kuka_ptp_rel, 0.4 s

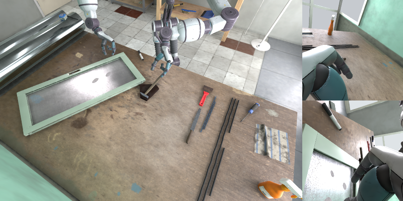R joints 53 122 -98 119 27 32 -20, 275 -625 134, 62 -20 -76, 31 95 0, 22, tips 21 28 153, 22 88 154, 9 55 93. L joints 95 4 -95 98 -161 78 -30, 693 -334 253, 36 -66 -66, -88 -47 0, 42, tips 21 -15 153, 22 -101 155, 9 -54 92. Torso joints 527. Camera 1395 -576 1018, -54 15 -83, 27 96 0

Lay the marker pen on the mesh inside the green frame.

R: PTP_REL {A1 2.35, A2 -2.05, A3 -5.09, A4 8.29, A5 -3.11, A6 -3.46, A7 -9.88}
R: GRIP(23.0)
L: GRIP(42.1)
